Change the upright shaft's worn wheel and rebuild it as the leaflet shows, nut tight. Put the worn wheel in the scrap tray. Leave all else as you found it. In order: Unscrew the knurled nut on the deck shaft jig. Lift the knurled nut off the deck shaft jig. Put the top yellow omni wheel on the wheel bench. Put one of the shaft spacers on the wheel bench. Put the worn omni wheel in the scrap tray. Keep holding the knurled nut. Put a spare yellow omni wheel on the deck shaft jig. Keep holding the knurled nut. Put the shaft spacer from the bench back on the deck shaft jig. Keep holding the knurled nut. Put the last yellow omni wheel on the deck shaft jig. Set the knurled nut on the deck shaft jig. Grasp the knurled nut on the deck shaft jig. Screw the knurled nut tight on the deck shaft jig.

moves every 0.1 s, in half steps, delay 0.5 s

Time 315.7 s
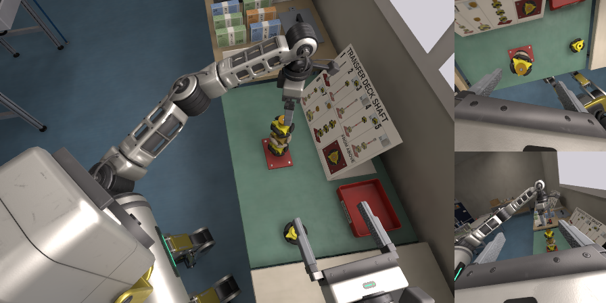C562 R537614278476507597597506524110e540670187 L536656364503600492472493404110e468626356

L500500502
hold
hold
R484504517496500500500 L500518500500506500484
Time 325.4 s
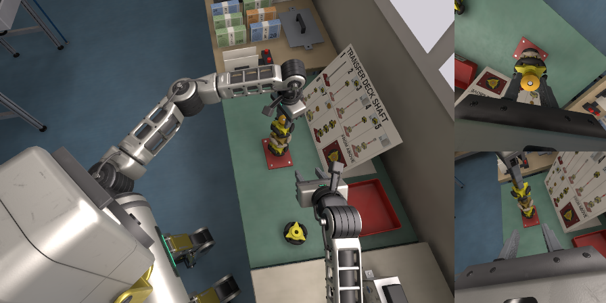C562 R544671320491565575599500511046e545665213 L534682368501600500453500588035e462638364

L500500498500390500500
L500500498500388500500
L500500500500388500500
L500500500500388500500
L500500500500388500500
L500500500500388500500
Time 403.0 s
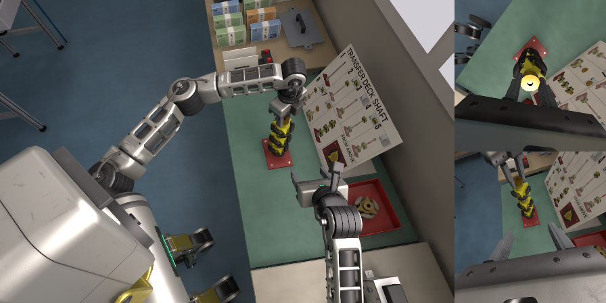C562 R545671320491565575599500512071e545665213 L534681369500600500580500560033e463638363

L498500500500610500500
L498500500500610500500
L498500502500610500500
L498500502500610500500
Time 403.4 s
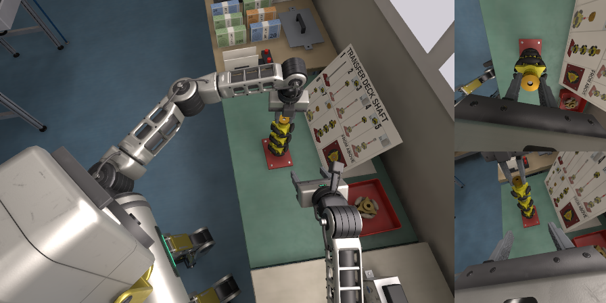C562 R545671320491565575599500512071e545665213 L534681369500600500599500483033e463638363

L498500502500608500500
L498500502500608500500
L498500502500610500500
L498500502500610500500
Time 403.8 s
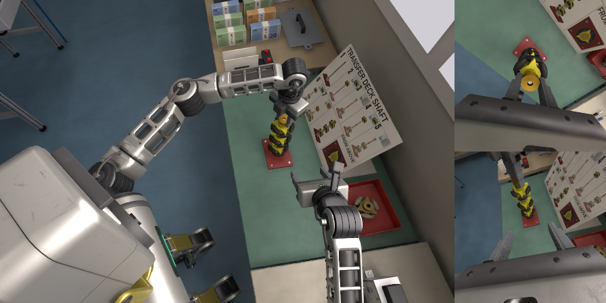C562 R545671320491565575599500512071e545665213 L534681369500600500556500417033e463638363

L498500502500610500500
L498500502500610500500
L500500502500608500500
L500500502500608500500
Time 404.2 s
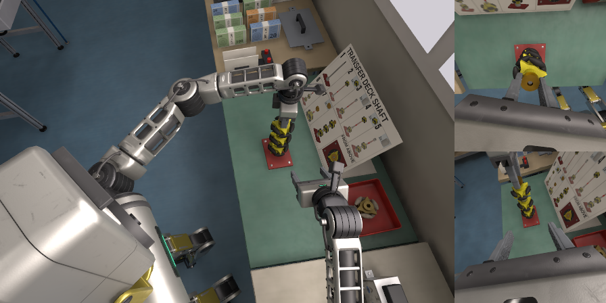C562 R545671320491565575599500512071e545665213 L534681369500600500479500402033e463638363

L500500502500610500500
L500500502500610500500
L500500502500610500500
L500500502500608500500
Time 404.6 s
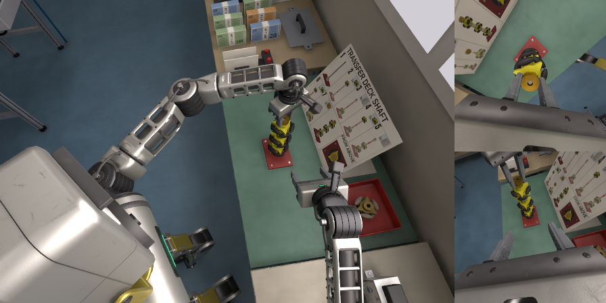C562 R545671320491565575599500512071e545665213 L534681368500600500414500449033e463638363

L500500502500608500500
L500500502500602500510
L500500502500566500500
hold
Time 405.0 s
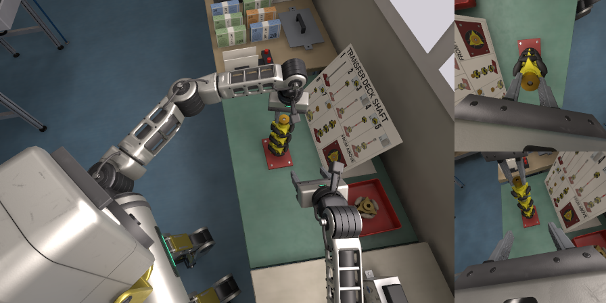C562 R545671320491565575599500512071e545665213 L534681368500600500404500526033e463638363

hold
L500500500500492500500
L500500500500456500500
L500500500500414500500
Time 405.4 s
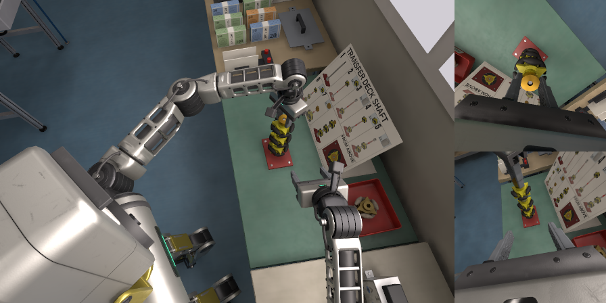C562 R545671320491565575599500512071e545665213 L534681369500600500450500587035e463638363

L500500500500394500500
L500500498500392500500
L500500500500392500500
L500500500500392500500
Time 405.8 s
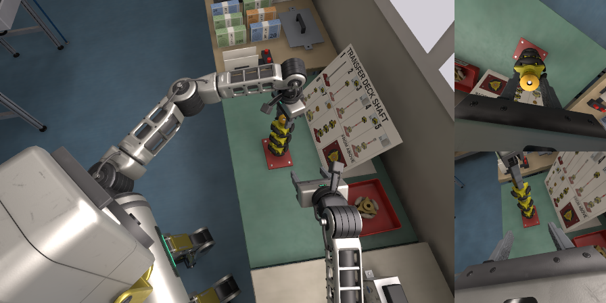C562 R545671320491565575599500512071e545665213 L534681369500600500458500591043e463638363

L500500500500390500500
L500500500500390500500
L500500500500390500500
L500500500500392500500
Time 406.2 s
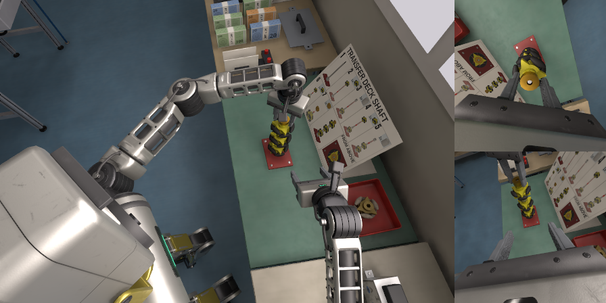C562 R545671320491565575599500512071e545665213 L534681369500600500409500542043e463638363

L500500500500392500500
L500500500502390500500
L500500500502390500500
L500500500500392500500
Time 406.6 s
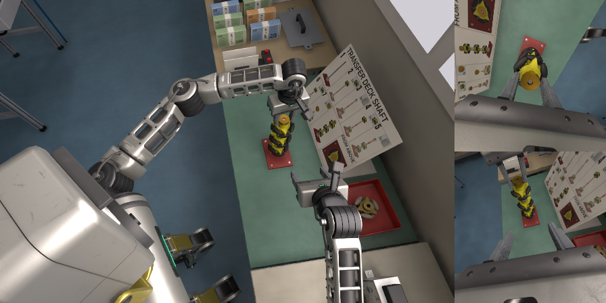C562 R545671320491565575599500512071e545665213 L534681369500600500407500464043e463638363

L500500500500392498500
L500500500500390500500
L500500500500390500500
L500500498500392500500e500492500
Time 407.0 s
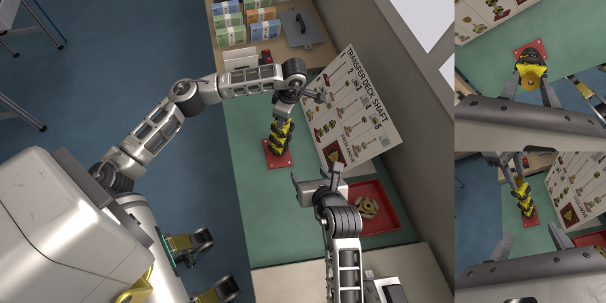C562 R545671320491565575599500512071e545665213 L534681369499600500462500408043e463638363

L500500500500392500500
L500498500500390500500
L500500500500390500500
L500502500500392500500
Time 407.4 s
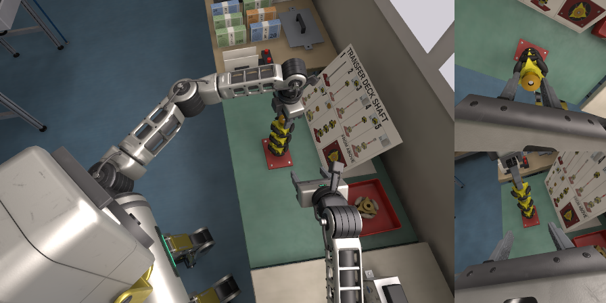C562 R545671320491565575599500512071e545665213 L534681369500600500540500409043e463638363

L500502500500392500500
L500500500500390500500
L500500500500390500500
L500500500500398500500
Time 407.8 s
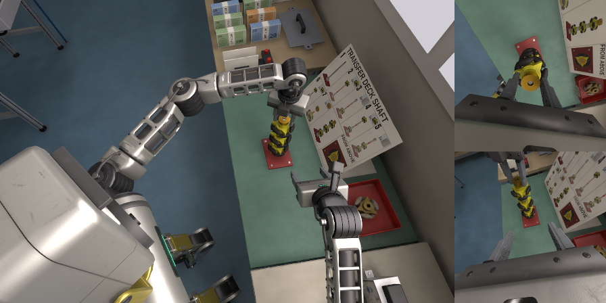C562 R545671320491565575599500512071e545665213 L534681369500600499594500466043e463638363

L500500500500436500500
hold
hold
L500500500500500500482
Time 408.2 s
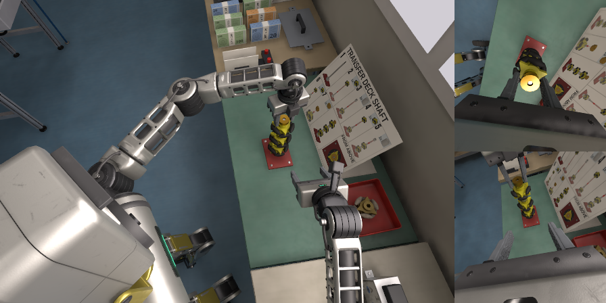C562 R545671320491565575599500512071e545665213 L534681369500600499590500544043e463638363

hold
hold
hold
hold
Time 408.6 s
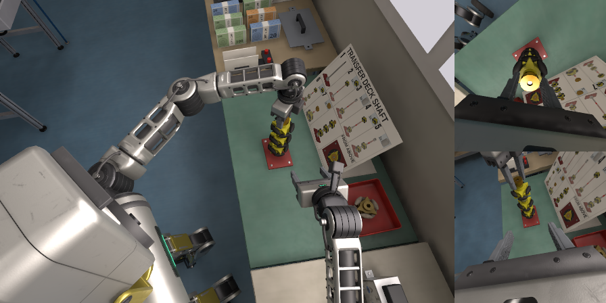C562 R545671320491565575599500512071e545665213 L534681369501600500558500581043e463638363

hold
L500500500500544500500
L500500500500590500500
L500500500500608500500
L500500500500610500500
L500500500500610500500
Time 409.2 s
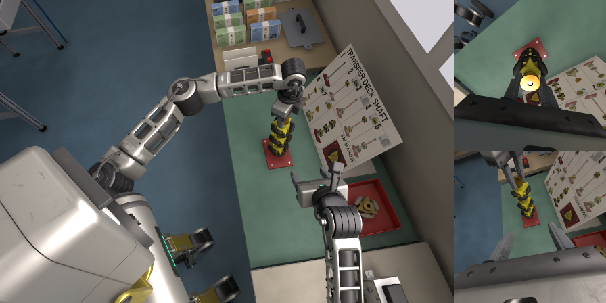C562 R545671320491565575599500512071e545665213 L534681369501600500558500581035e463638363

L500500500500610500500
L500500500500608500500
L500500500500608500500
L498500500500610500500
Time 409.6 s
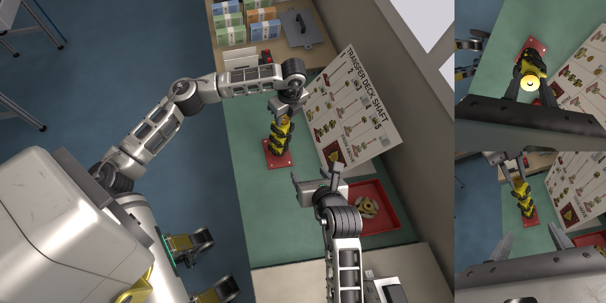C562 R545671320491565575599500512071e545665213 L534681369500600499591500542035e463638363

L498500500500610500500
L498500500500610500500
L498500502500610500500
L498500502500608500500
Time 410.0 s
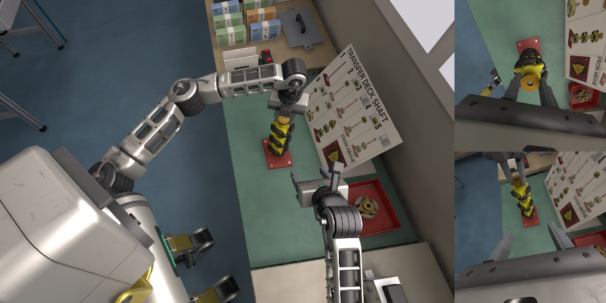C562 R545671320491565575599500512071e545665213 L534681369500600499593500463035e463638363

L498500502500608500500
L498500502500610500500
L498500502500610500500
L498500502500608500500
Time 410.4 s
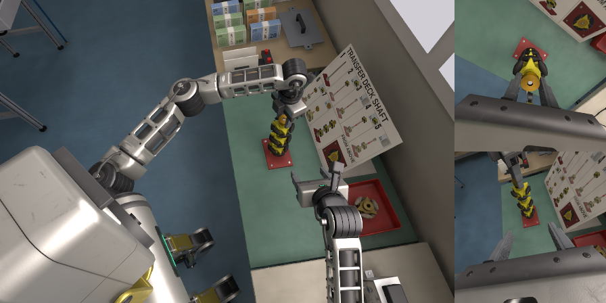C562 R545671320491565575599500512071e545665213 L534681369500600500537500407035e463638363

L498500502500608500500
L498500502500610500500
L500500502500610500500
L500500502500608500500
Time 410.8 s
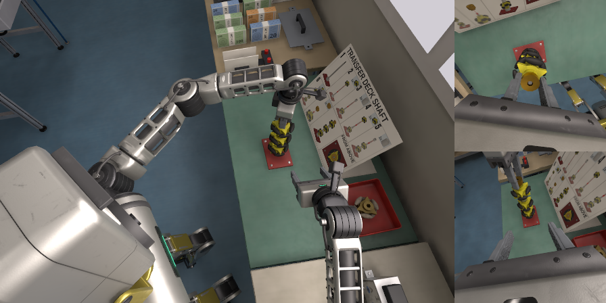C562 R545671320491565575599500512071e545665213 L534681368500600500458500409035e463638363

L500500502500608500500
L500500502500610500500
L500500502500610500500
L500500502500610500500
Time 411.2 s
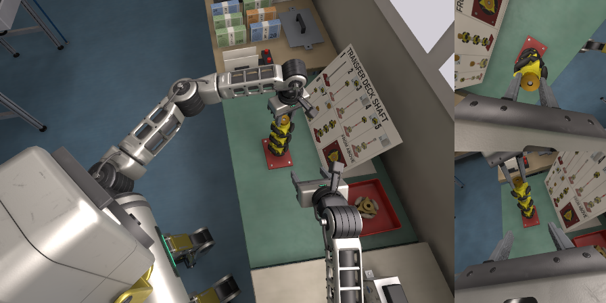C562 R545671320491565575599500512071e545665213 L534682368500600500406500467035e463638363

L500500502500602500510
L500500502500564500508
L500500500500516500500
L500500500500458500500
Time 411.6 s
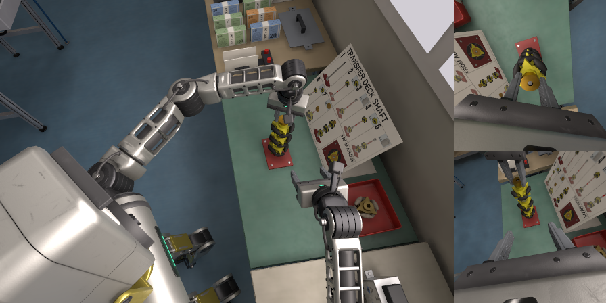C562 R545671320491565575599500512071e545665213 L534682368500600500411500545035e463638363

L500500500500414500500
L500500500500394500500
L500500500500392500500
L500500500500392500500
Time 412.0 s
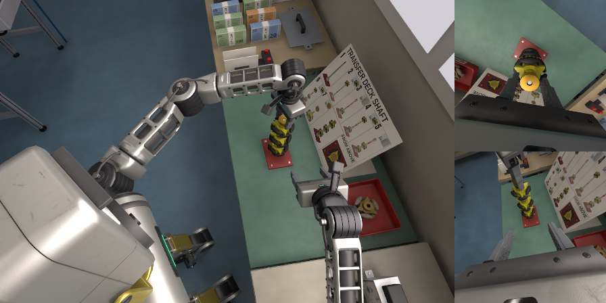C562 R545671320491565575599500512071e545665213 L534682369501600500459500591044e462638364

L500500500500392500500
L500500498500390500500
L500500500500390500500
L500500500500392500500
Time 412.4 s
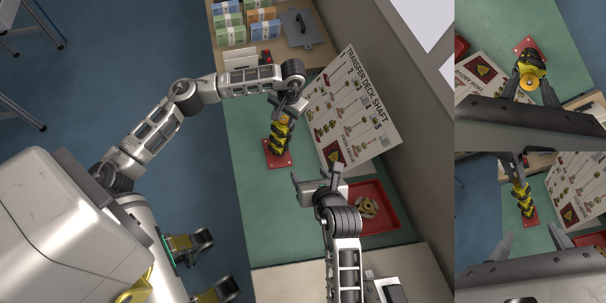C562 R545671320491565575599500512071e545665213 L534682369501600500420500560043e462638364

L500500500500392500500
L500500500500390500500
L500500500500390500500
L500500500500392500500
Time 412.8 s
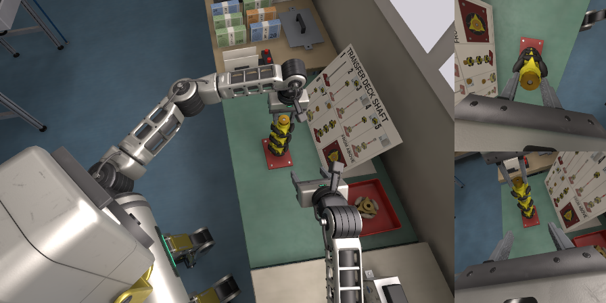C562 R545671320491565575599500512071e545665213 L534682369500600500401500484043e463638363

L500500500502392500500
L500500500502390500500
L500500500500390500500
L500500500500392498500
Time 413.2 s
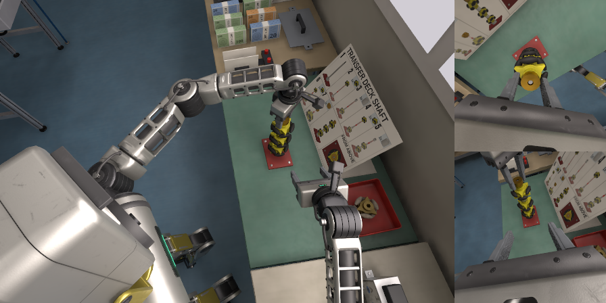C562 R545671320491565575599500512071e545665213 L534682369499600500444500417043e463638363

L500500500500392500500e498492500
L500500500500390500500
R500500500 L502498500500390500500
L500500500500392500500
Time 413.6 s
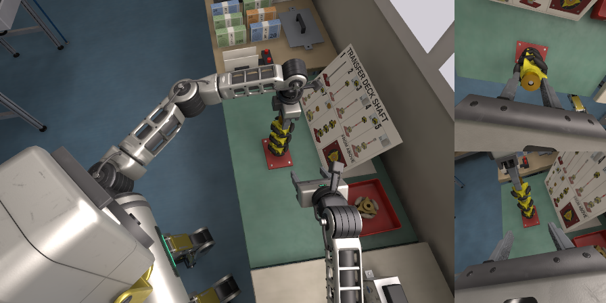C562 R545671320491565575599500512071e545665213 L534682369499600500521500402043e463639363

L500500500500392500500
L500500500500390500500
L500500500500390500500
L500500500500392500500
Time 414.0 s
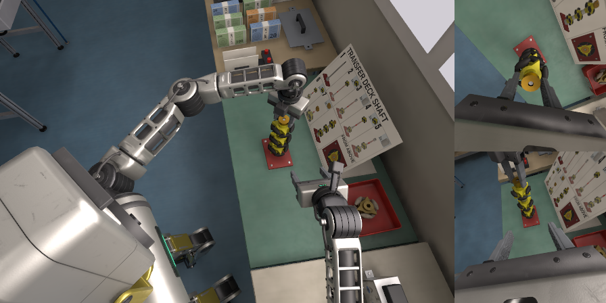C562 R545671320491565575599500512071e545665213 L534682369500600500585500447043e463638363

L500500500500398500500
L500500500500436500500
L500500500500476500500
hold
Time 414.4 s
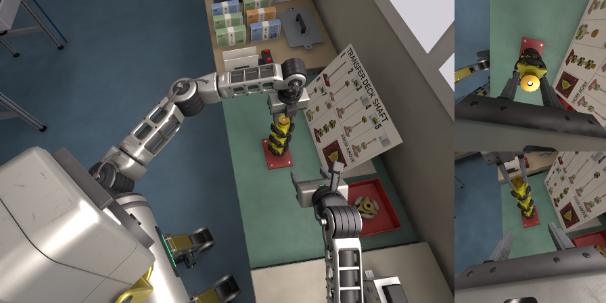C562 R545671320491565575599500512071e545665213 L534682369500600499597500525043e463638363

L500500500500500500481
hold
hold
hold
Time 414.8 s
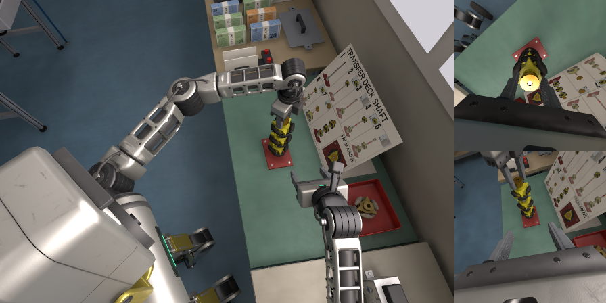C562 R545671320491565575599500512071e545665213 L534682369501600500560500580043e463638363

hold
hold
L500500500500546500500
L500500500500590500500
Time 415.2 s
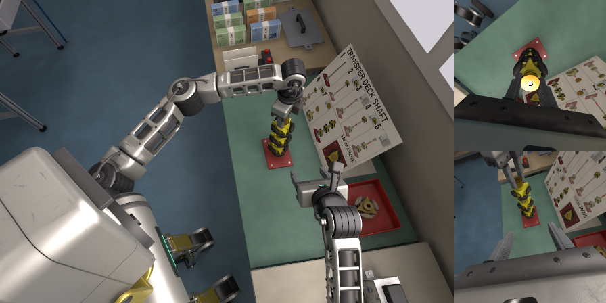C562 R544671320491565575599500512071e545665213 L534682369501600500558500581033e462638363

L500500500500608500500
L500500500500608500500
L500500500500610500500
L500500500500610500500
L500500500500610500500
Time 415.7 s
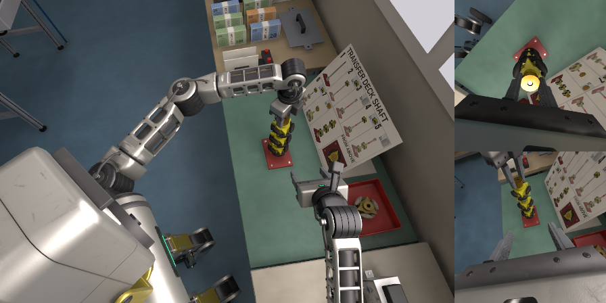C562 R545671320491565575599500512071e545665213 L534682369500600499575500566033e463638363

L500500500500608500500
L498500500500608500500
L498500500500610500500
L498500500500610500500
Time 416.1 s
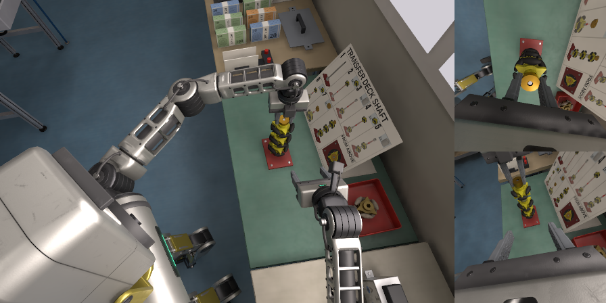C562 R545671320491565575599500512071e545665213 L534682369500600499600500492033e463638363

L498500500500610500500
L498500502500610500500
L498500502500608500500
L498500502500608500500
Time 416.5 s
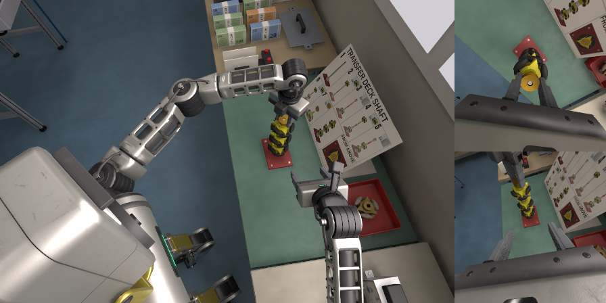C562 R545671320491565575599500512071e545665213 L534682369500600500563500423033e463638363

L498500502500610500500
L498500502500610500500
L498500502500608500500
L498500502500608500500
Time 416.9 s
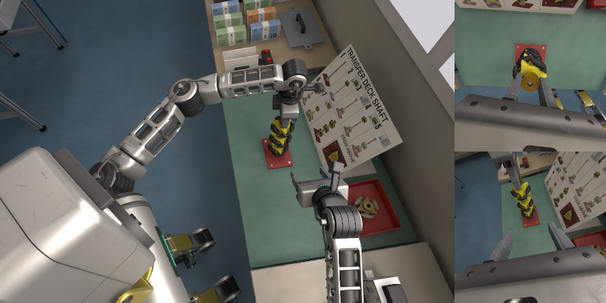C562 R545671320491565575599500512071e545665213 L534682369500600500487500401033e463638363

L500500504500608500500
L500500504500610500500
L500500504500610500500
L500500504500608500500
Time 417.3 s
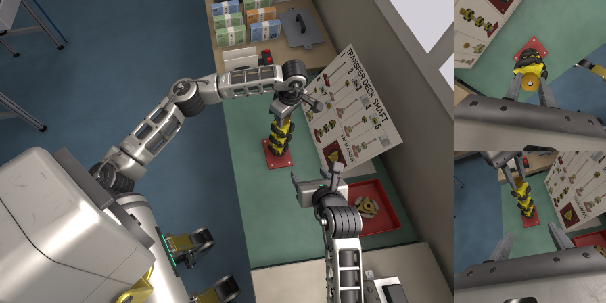C562 R545671320491565575599500512071e545665213 L534682368500600500420500441033e463638363

L500500504500608500500
L500500502500610500500
L500500502500602500510
L500500502500564500500
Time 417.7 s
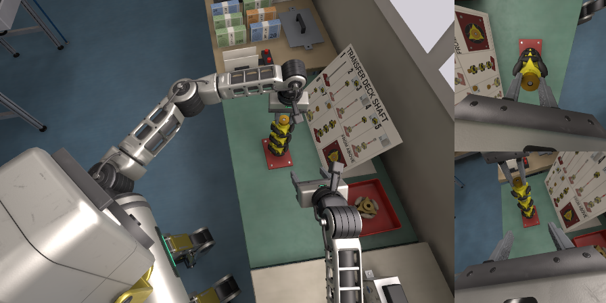C562 R544671320491565575599500512071e545665213 L534682368500600500401500517033e463638363

L502500502500524500500
hold
L500500500500492500500
L500500500500454500500
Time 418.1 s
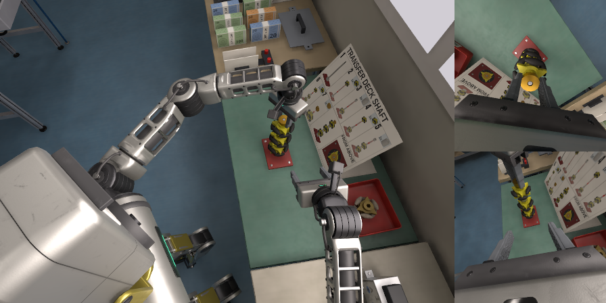C562 R544671320491565575599500512071e545665213 L534682368501600500444500583033e462639364

L500500500500414500500
L500500500500396500500
L500500500500392500500
L500500500500390500500
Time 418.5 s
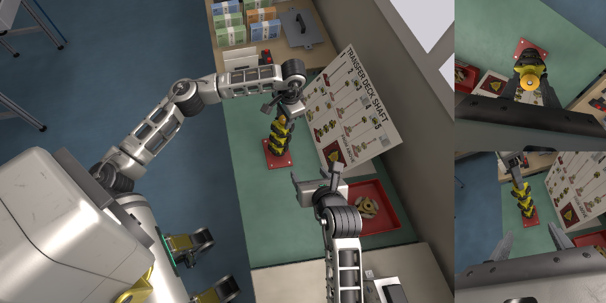C562 R545671320491565575599500512071e545665213 L534682369501600500460500592043e463639363

L500500500500390500500
L500500500500390500500
L500500500500392500500
L500500500500392500500
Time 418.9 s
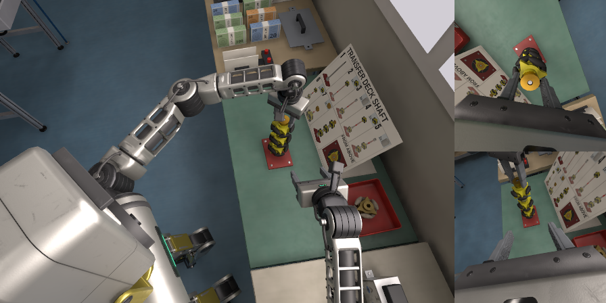C562 R545671320491565575599500512071e545665213 L534682369500600500415500552043e463639363

L500500500500390500500
L500500500500390500500
L500500500500392500500
L500500500500392500500
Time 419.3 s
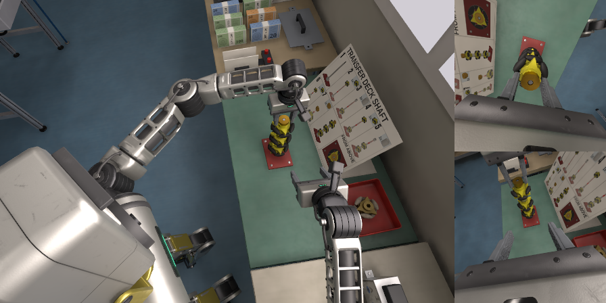C562 R545671320491565575599500512071e545665213 L534682369500600500404500474043e463639363

L500500500500390500500
L500500500502390500500
L500500500502392500500e498490500
L500500498500392500500
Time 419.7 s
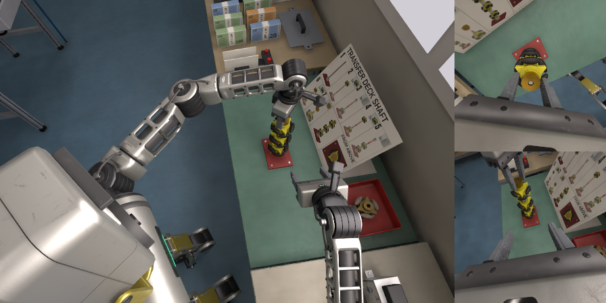C562 R545671320491565575599500512071e545665213 L534682369500600500452500412043e463639363

L500500500500390500500
L498500500500390500500
L500500500500392500500
L500500500500392500500
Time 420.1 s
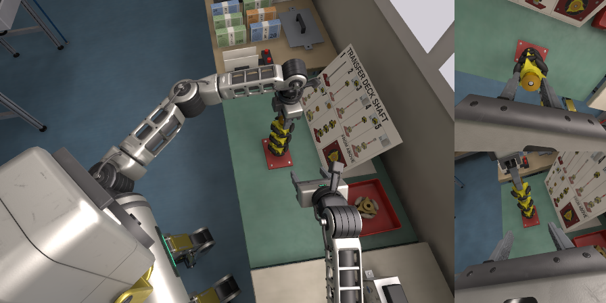C562 R545671320491565575599500512071e545665213 L534682369499600500531500405043e463639363

L500500500500390500500
L500500500500390500500
L500500500500392500500
L500500500500392500500
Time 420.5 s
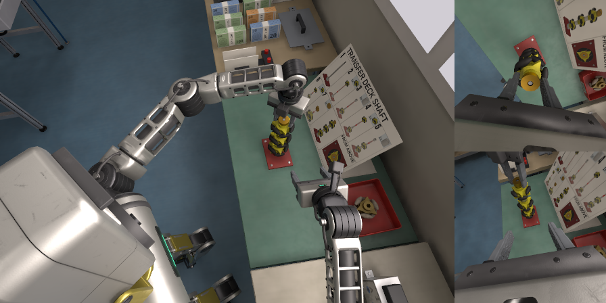C562 R545671320491565575599500512071e545665213 L534682369500600500590500456043e463638363

L500500500500398500500
L500500500500436500500
L500500500500476500500
hold
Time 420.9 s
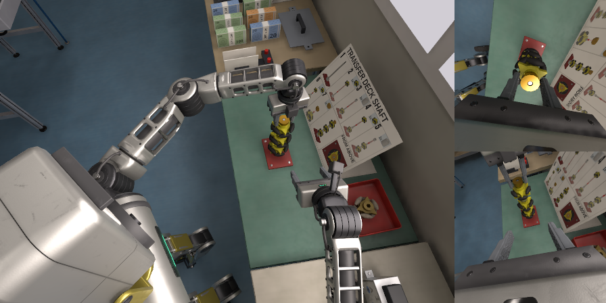C562 R545671320491565575599500512071e545665213 L534682369500600499594500535043e463638363

L500500500500500500482
hold
hold
hold
